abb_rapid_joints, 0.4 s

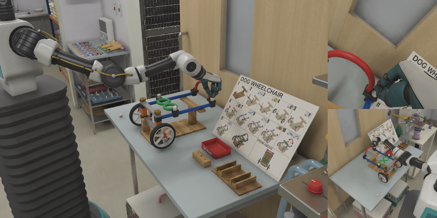R joints 51 34 48 29 -57 -8, 632 -565 183, 17 -1 -99, 95 -26 16, 0, tips 15 43 124, 24 49 125, 6 49 124, -10 41 64, -21 40 58. Torso joints 436. Base. Camera -383 -1444 734, 58 70 -42, 76 -65 -5
MoveAbsJ [50.8,33.6,48.0,28.8,-56.9,-8.2], vmax, fine, tool0;
g_MoveTo 0.0;
Set_thumb [15.2,42.7,123.8];
Set_index [23.9,48.9,125.1];
Set_middle [5.8,49.4,124.0];
Set_ring [-9.6,40.7,64.2];
Set_little [-21.0,39.5,58.0];
Set_torso [435.9];
Set_base [0.0,0.0,0.0];

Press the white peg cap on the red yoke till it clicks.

MoveAbsJ [51.5,32.9,43.1,29.3,-53.5,-10.4], vmax, fine, tool0;
Set_thumb [15.3,47.6,122.5];
Set_index [22.3,45.1,124.4];
Set_middle [5.8,47.9,124.0];
Set_ring [-9.6,40.7,61.2];
Set_little [-20.5,39.8,56.2];
Set_base [0.0,-0.1,0.0];
